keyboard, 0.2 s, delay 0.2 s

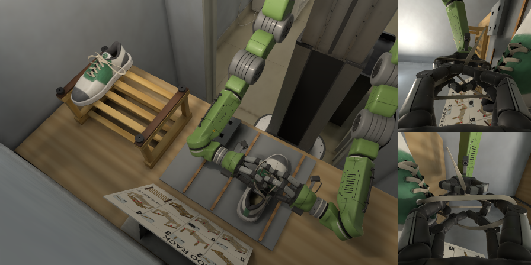R 172 861 303, 83 -2 -56, 1 -100 4, 63, tips 19 -33 146, 18 47 147, -18 9 145, -18 -3 141. L 180 862 314, -83 -1 56, 2 100 4, 0, tips 17 3 129, 18 -7 131, -18 -38 147, -18 32 146. Base. Camera 1024, -4 87 49, 100 4 0

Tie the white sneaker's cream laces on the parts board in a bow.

R> z4 middle 0 6 1
